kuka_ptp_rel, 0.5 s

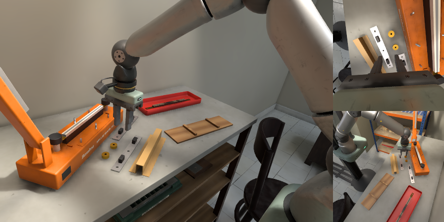R joints 1 40 22 91 -17 52 -79, 589 143 107, 0 1 -100, 96 27 0, 35. Torso joints 546. Base. Camera 107 484 465, 59 -67 -45, -70 -71 13

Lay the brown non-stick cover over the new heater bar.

PTP_REL {A1 12.70, A2 -2.52, A3 2.03, A4 9.26, A5 -2.74, A6 -5.73, A7 -18.66}
